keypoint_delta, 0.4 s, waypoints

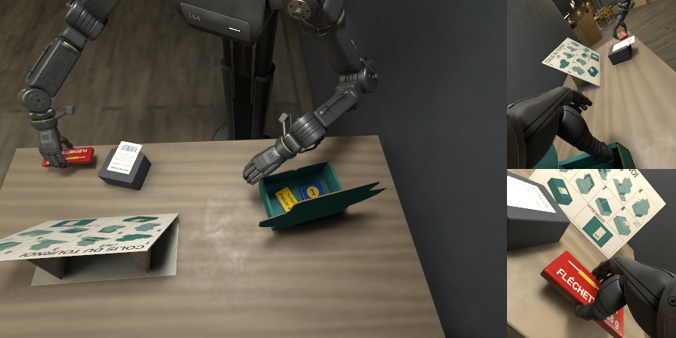R -606 774 402, 0 100 -2, 12 -2 -99, 49, tips 13 10 105, 17 72 105, 4 72 105, -10 73 103, -23 68 92. L 43 669 316, -11 99 4, 87 8 48, 77, tips 12 6 104, 17 -84 105, 3 -84 105, -11 -85 102, -23 -81 89. Base. Camera 829, 4 90 43, 100 -4 0

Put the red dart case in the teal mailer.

R545421496502500483498499513t502531492i500480497m500490499r500498500l500499500 L500500500496500498504500503t500500500i501500500m500500500r500500500l499497498 B500500500
